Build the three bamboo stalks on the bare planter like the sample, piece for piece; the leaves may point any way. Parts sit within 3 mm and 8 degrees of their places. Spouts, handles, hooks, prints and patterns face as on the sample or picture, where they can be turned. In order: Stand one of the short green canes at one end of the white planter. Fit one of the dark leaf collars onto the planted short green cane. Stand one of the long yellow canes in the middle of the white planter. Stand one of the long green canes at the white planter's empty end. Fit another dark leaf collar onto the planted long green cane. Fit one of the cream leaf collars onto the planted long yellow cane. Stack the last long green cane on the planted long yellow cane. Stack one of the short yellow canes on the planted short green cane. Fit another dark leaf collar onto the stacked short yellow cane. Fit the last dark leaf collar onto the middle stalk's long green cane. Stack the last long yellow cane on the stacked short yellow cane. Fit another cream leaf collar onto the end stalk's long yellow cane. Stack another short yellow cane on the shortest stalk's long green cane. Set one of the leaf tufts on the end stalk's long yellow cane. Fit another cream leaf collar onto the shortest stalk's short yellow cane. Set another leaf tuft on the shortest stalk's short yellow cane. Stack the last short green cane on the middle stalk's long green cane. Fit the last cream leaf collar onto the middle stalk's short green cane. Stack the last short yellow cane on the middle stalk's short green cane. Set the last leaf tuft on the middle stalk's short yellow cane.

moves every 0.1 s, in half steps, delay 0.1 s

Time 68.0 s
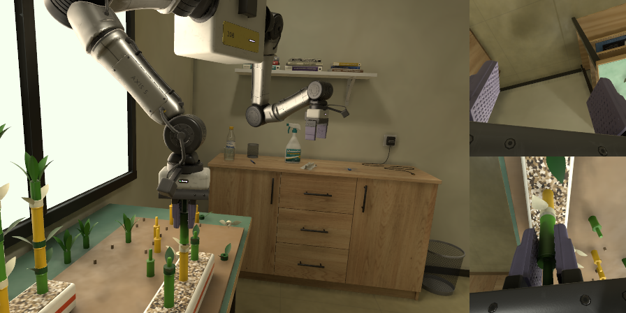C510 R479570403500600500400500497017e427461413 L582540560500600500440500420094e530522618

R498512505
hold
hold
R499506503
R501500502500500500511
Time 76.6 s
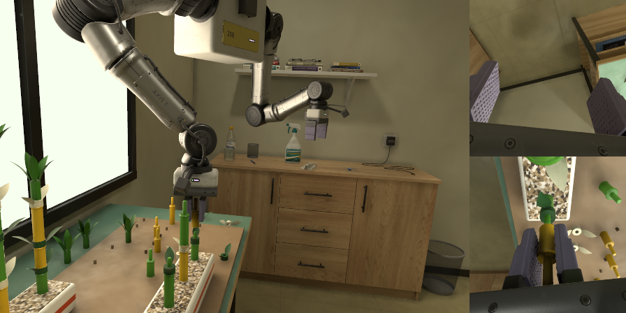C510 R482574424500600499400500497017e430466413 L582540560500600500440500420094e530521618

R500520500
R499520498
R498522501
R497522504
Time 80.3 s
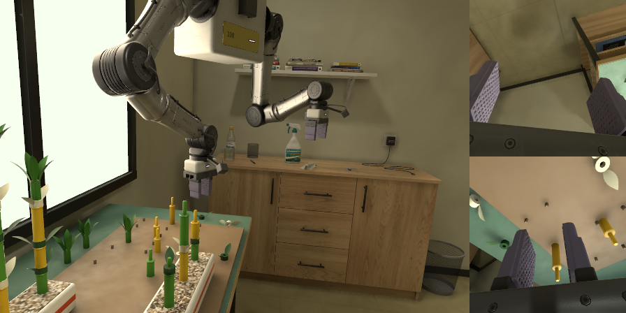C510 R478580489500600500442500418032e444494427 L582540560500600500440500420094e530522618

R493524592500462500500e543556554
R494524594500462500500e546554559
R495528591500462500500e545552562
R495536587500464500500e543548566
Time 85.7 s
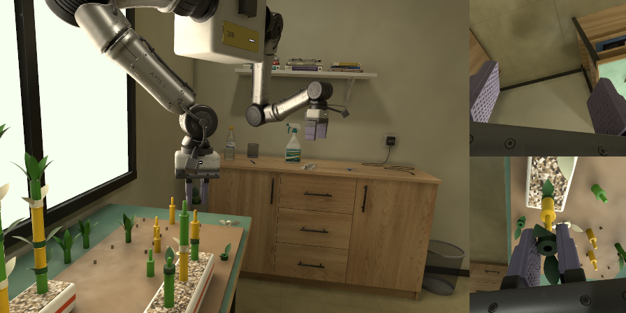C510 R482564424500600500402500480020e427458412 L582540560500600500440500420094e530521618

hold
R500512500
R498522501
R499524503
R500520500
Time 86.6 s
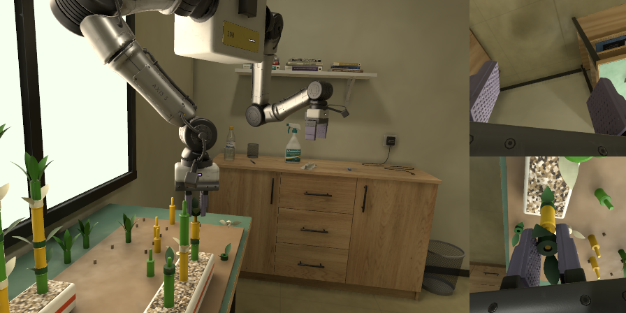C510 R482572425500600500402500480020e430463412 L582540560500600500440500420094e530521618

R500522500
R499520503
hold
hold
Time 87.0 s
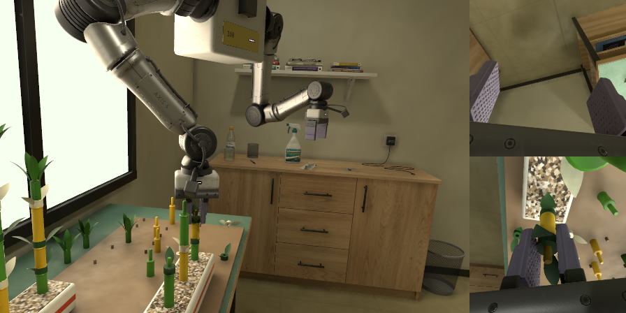C510 R482575425500600500402500480020e431466413 L582540560500600500440500420094e530521618

R498504501
hold
hold
R500502500
R499500498500500500511
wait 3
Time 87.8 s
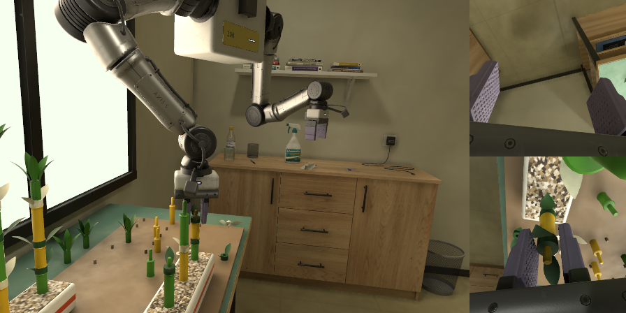C510 R482575424500600500402500480031e431466413 L582540560500600500440500420094e530522618

hold
hold
R501476502
R505450504500502500500
R511434517500512500500
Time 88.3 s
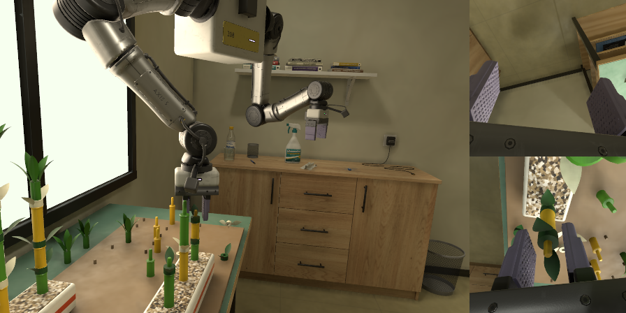C510 R482570425500600500402500480031e429463412 L582540560500600500440500420094e530521618

R522438536500524500500
R533466553500532500500
R537502560500536500500e531530499
R541526562500538500500
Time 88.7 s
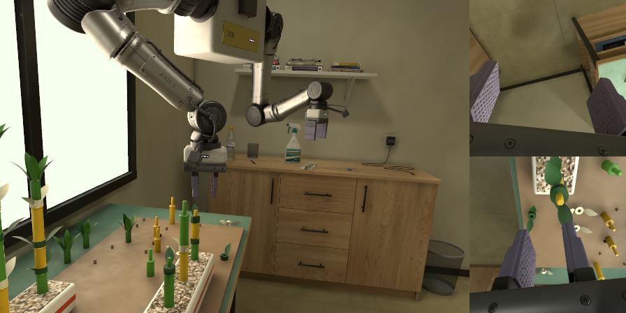C510 R488563435500600500400500502031e430463412 L582540560500600500440500420094e530522618

R541540562500540500500
R537558560502536499500
R531574554502532499500
R524582539500524500500
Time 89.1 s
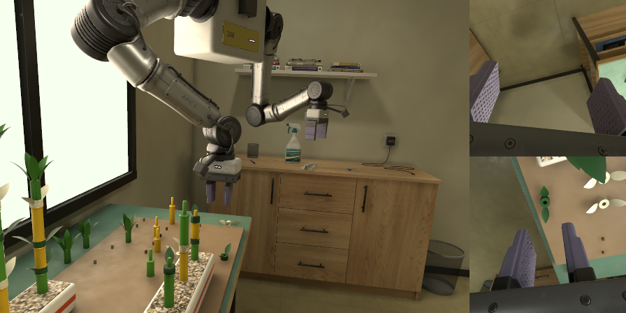C510 R496574447500600500404500528031e439478416 L582540560500600500440500420094e530522618

R516584525500516500500e539560529
R510584515500510500500e535552527
R506580511500506500500e529548528
R503566505e521538525
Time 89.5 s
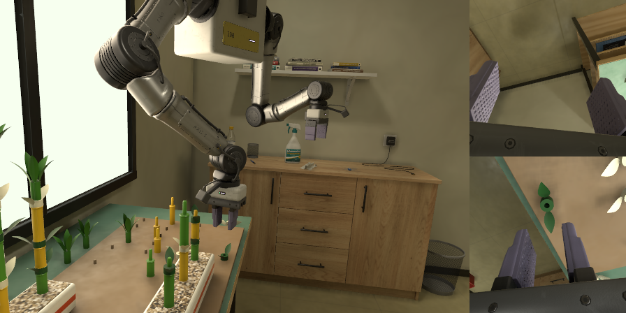C510 R499592451500600500407500537031e447490422 L582540560500600500440500420094e530522618

R501548502499502498500e516526521
R502526499
R498508501500500500500
hold
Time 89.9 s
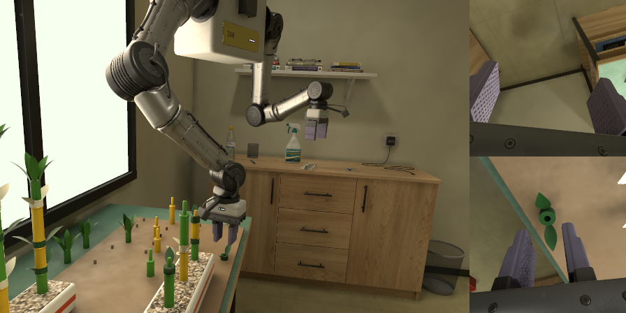C510 R499599452500600500407500538031e449493425 L582540560500600500440500420094e530522618

hold
R501516497
R501534497
R500546500
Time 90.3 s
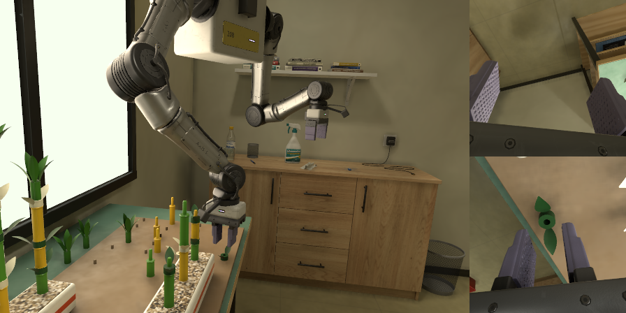C510 R499603451500600500407500538031e450495427 L582540560500600500440500420094e530522618

R500548500500500500469
R502540499
R500526500
R499512498
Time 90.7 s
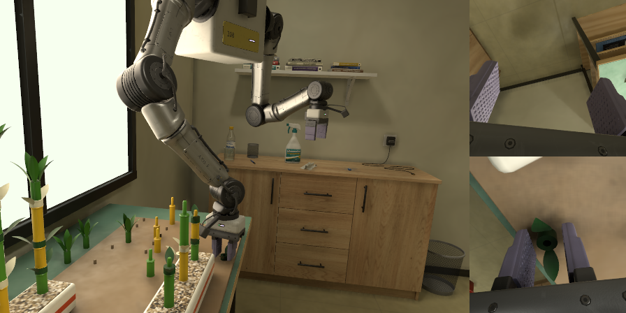C510 R499611451500600500407500538031e453500431 L582540560500600500440500420094e530522618

R500504500
hold
hold
hold
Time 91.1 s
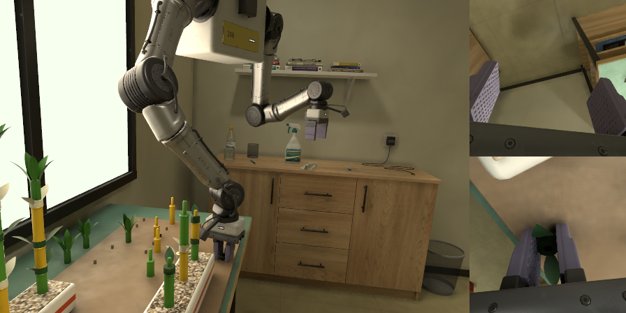C510 R499612451500600500407500538020e453500431 L582540560500600500440500420094e530522618

hold
R500480500
R500456500e486474474
R500430496e477460462
R499412494e469450460
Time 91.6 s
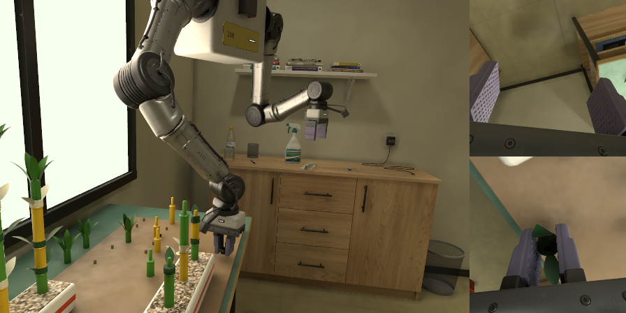C510 R499603451500600500407500537020e450495427 L582540560500600500440500420094e530522618

R494402489e465444460
R491402484e464440463
R489402476500498500500e462436464
R488404470e461434466
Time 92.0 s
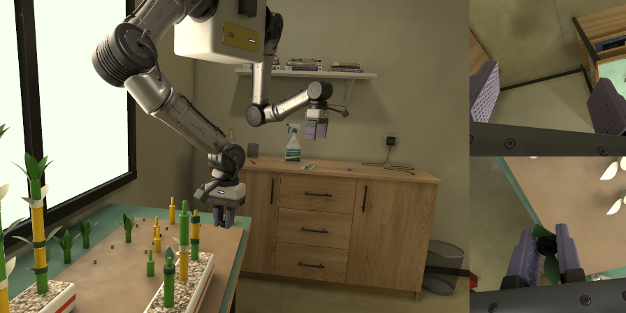C510 R497582448500600500407500537020e442483418 L582540560500600500440500420094e530521618

R482408459e459432470
R479414450e456428474
R475422436500498500500
R470432428500496500500
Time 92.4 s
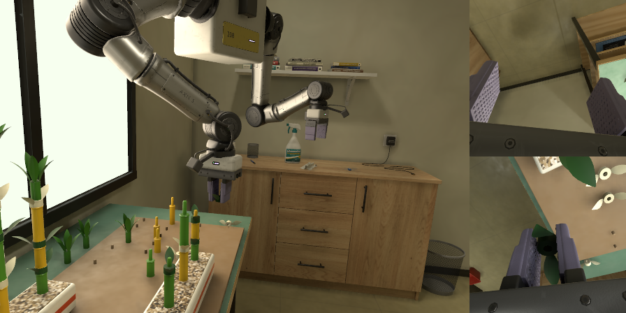C510 R494565439500600500407500537020e435471414 L582540560500600500440500420094e530522618

R466446421501496502500
R465456414
R464462413500498500500
R463466415500496500500
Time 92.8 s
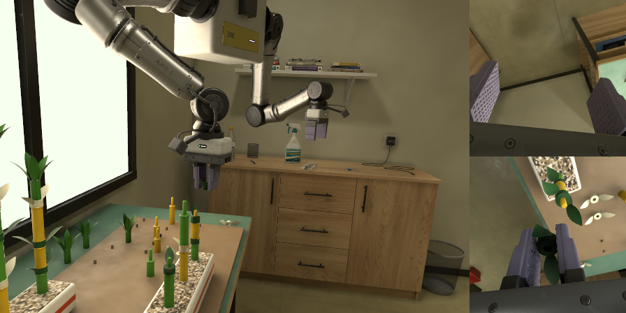C510 R486553420500600500406500534020e423454412 L582540560500600500440500420094e530522618

R465472419
R470480423500498500500
R478500446498498501500
R488516470
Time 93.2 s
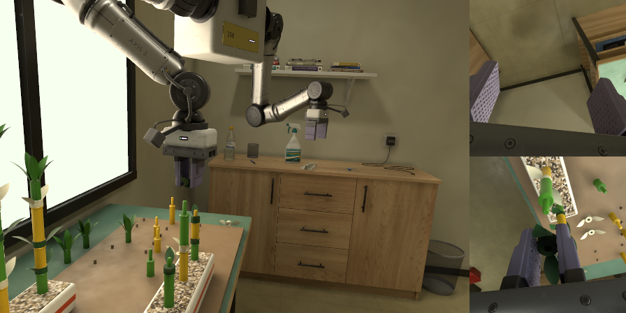C510 R479549404500600500405500532020e419449413 L581540560500600500440500420094e530522618

R497516490
hold
hold
hold
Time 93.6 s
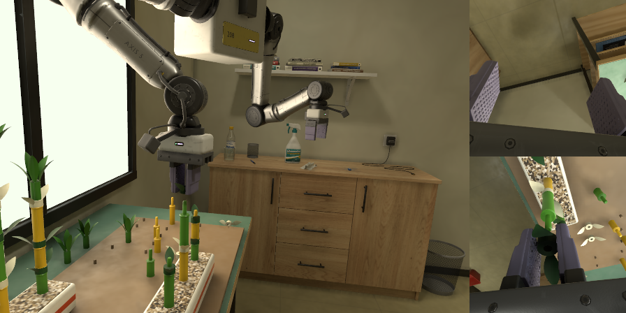C510 R479551403500600500405500532020e419450413 L582540560500600500440500420094e530522618

hold
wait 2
R500512500502500499500
R500524500
R498526501
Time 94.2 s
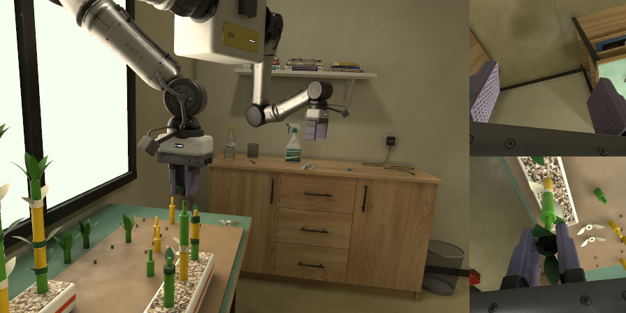C510 R478553403500600500405500532020e420451413 L582540560500600500440500420094e530522618

R500522500
R500520500
R500520500
R500522500
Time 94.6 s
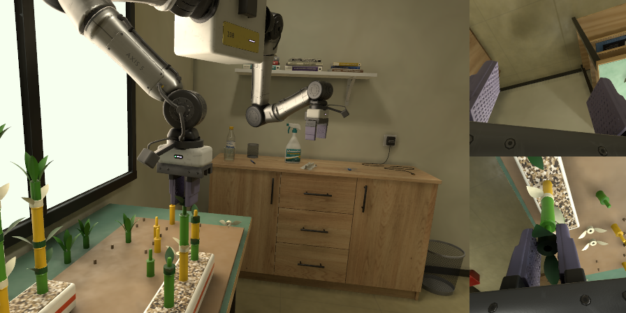C510 R478558403500600500405500532020e422454412 L582540560500600500440500420094e530522618

R500522500
R501522502
R498518501e510504497
R499512503
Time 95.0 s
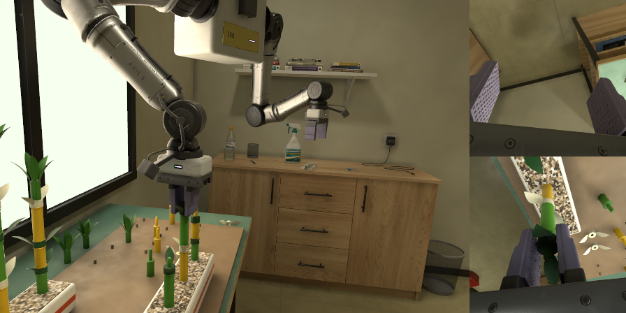C510 R478562403500600500405500532020e423456412 L582540560500600500440500420094e530522618

hold
hold
hold
R500502500
R500500500500500500511
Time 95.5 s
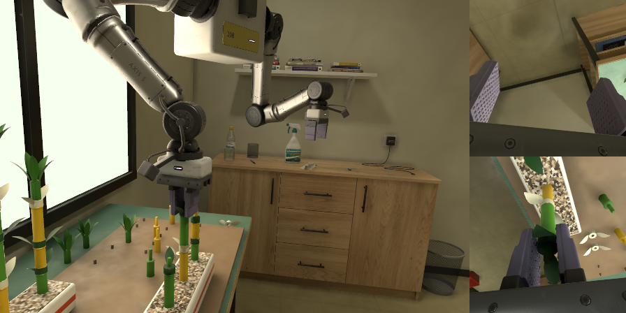C510 R478562403500600500405500532020e424456412 L582540560500600500440500420094e530522618

hold
hold
hold
R502498499
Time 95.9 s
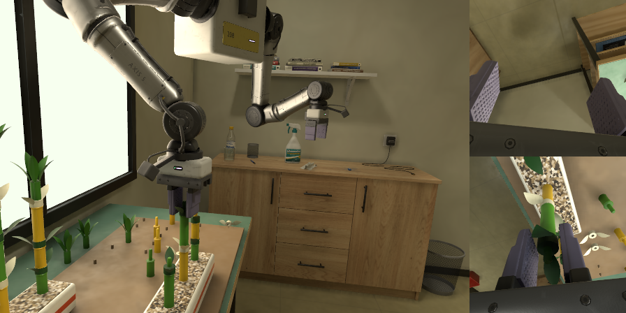C510 R478562403500600500405500532031e424456412 L582540560500600500440500420094e530522618

hold
hold
hold
R498478501
R498454505500498500500
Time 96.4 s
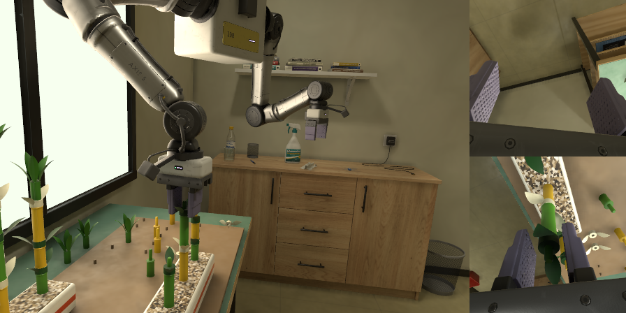C510 R479562403500600500405500532031e423455412 L582540560500600500440500420094e530522618

R493438529500496500500
R484442559500494500500
R479470587500490500500
R476500602500488500500
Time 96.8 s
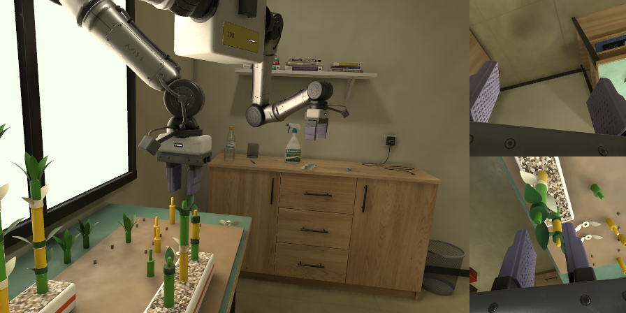C510 R476550411500600500404500529031e416447414 L582540560500600500440500420094e530522618

R476522606500488500500
R475532605500488500500
R474536603502488499500
R476536602502488499500
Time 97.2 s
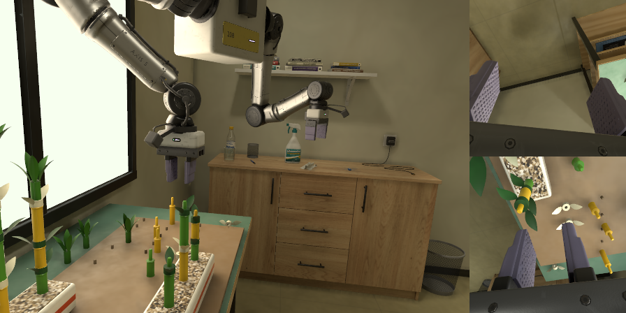C510 R471555434500600500402500520031e416452415 L582540560500600500440500420094e530522618

R477536604501488502500
R477536604501488502500e518556508
R476538602500488500500e520560512
R476538602500488500500e518566517
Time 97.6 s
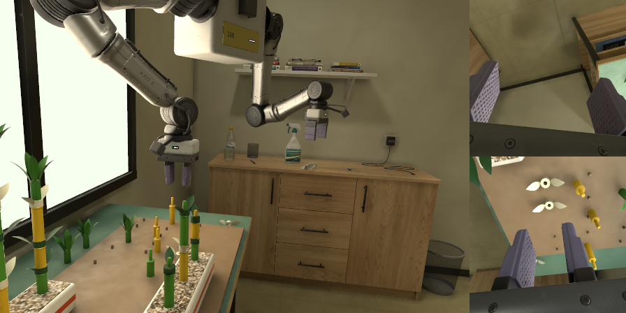C510 R466561453500600500401500512031e418460416 L582540560500600500440500420094e530522618

R474536603500488500500e517570523
R474536603500488500500
R475536600500488500500
R476536602500488500500
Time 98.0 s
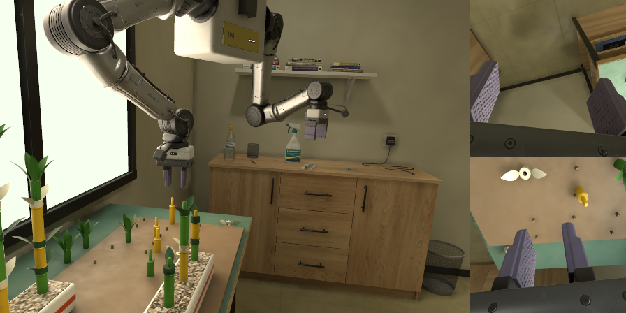C510 R460570478500600500400500502031e423479423 L582540560500600500440500420094e530522618

R476538602500488500500
R476540597500488500500e517572552
R478540589500490500500
R482540580500492500500
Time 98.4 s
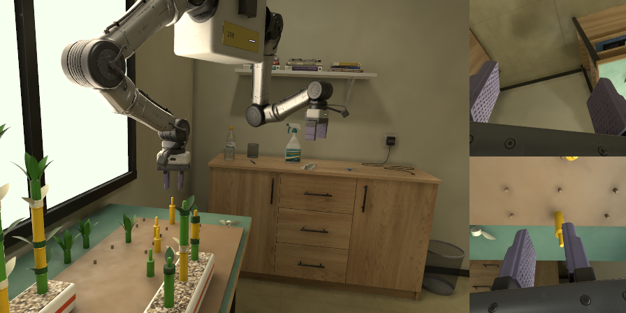C510 R456578496500600500400500494031e425492432 L582540560500600500440500420094e530522618

R485540560501494502500
R491536537501496502500
R496522514
R499508503500498500500
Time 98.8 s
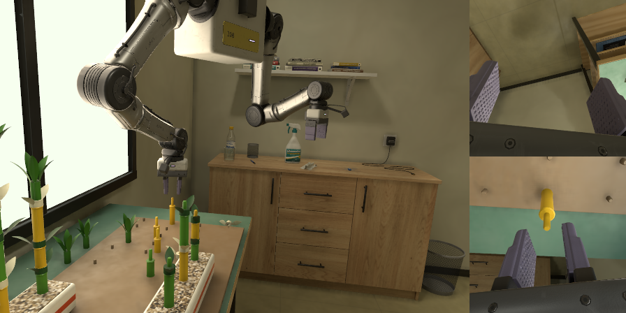C510 R452587510500600500401500489031e427502443 L582540560500600500440500420094e530522618

hold
hold
R501520493e510504497
R500540488e514508501
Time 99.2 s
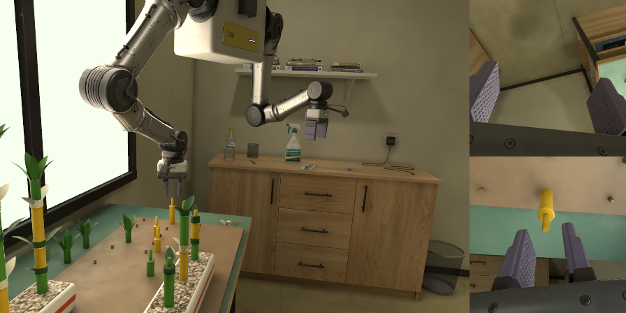C510 R452587510500600500401500488031e427502443 L582540560500600500440500420094e530522618

R503556489e515514510
R503560494502502499469e514518517
R501552497e506516519
R500534500e498510517
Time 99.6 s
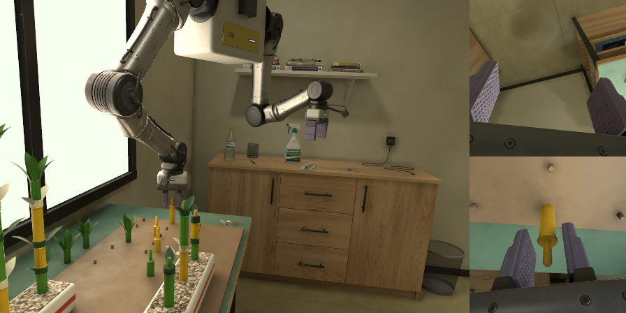C510 R453600508500600500401500489031e430506446 L582540560500600500440500420094e530522618

R500516500
hold
hold
R500500500
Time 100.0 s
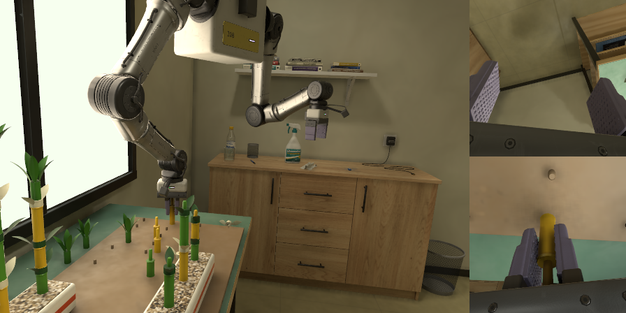C510 R453603508500600500401500489017e430507447 L582540560500600500440500420094e530522618

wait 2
R500480500
R500456496
R506432478
R515420460e486456449
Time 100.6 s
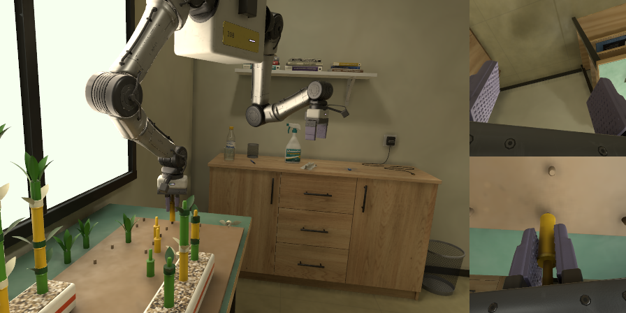C510 R453596507500600501401500489017e427503443 L582540560500600500440500420094e530522618

R521424438e492446439
R527434424500502500500e493438438
R529444416500504500500e494434442
R532452412e494434447
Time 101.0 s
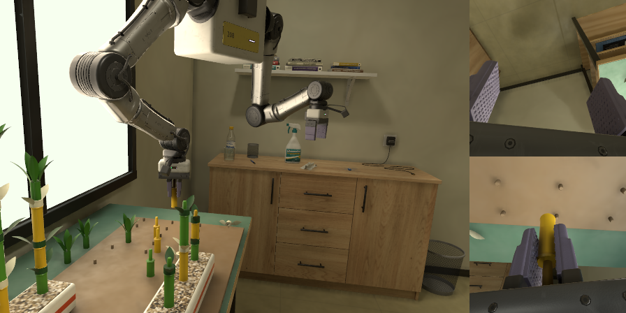C510 R457582496500600501401500490017e426494433 L582540560500600500440500420094e530522618

R532456408498502501500e494434451
R532458408498502501500e493432454
R532460408500504500500e492432461
R532460408e491434466
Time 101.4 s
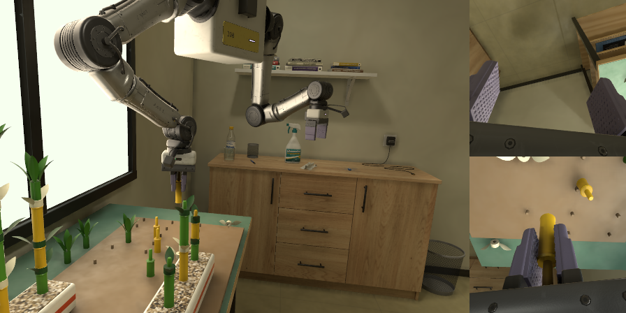C510 R464571474500600500400500492017e424476420 L582540560500600500440500420094e530522618

R532460408500502500500e491436471
R532460408500502500500e491438475
R533458409500504500500
R532460408
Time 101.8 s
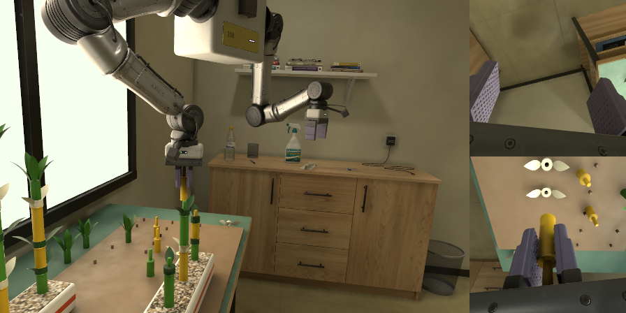C510 R471562454500600500400500494017e422462415 L582540560500600500440500420094e530522618

R531462410500502500500
R531464410499502498500
R528468414500502500500
R526476422498502501500
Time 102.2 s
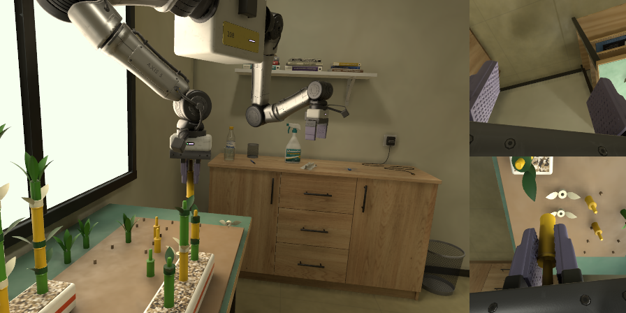C510 R478554435500600500400500496017e420453413 L582540560500600500440500420094e530522618

R520498446
R511516469500502500500
R505516488
R503506496
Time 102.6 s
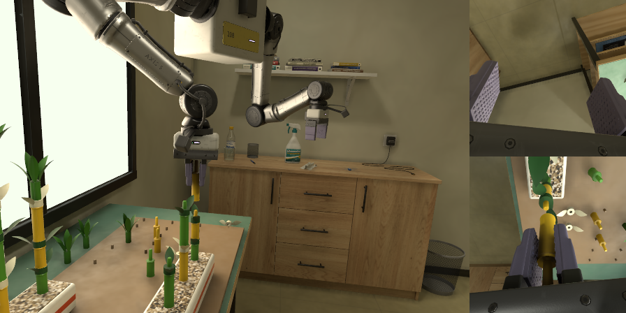C510 R482554425500600500400500497017e422454412 L582540560500600500440500420094e530522618

hold
hold
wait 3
R499512498
R499524498
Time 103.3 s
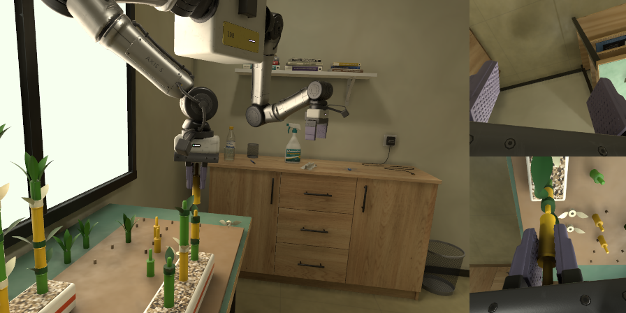C510 R482555425500600500400500497017e422454412 L582540560500600500440500420094e530522618

R500526500
R499520503
R499520503
R498520501
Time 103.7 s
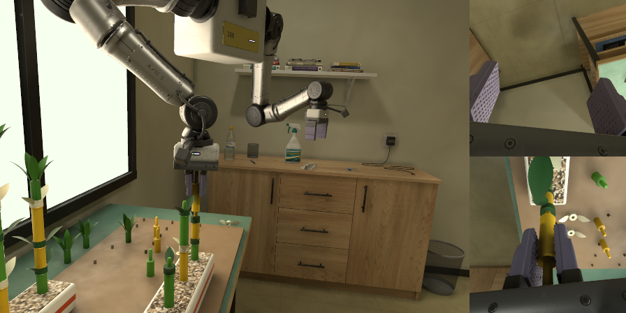C510 R482560425500600500400500497017e424457412 L582540560500600500440500420094e530522618

R498522501
R496524502
hold
hold
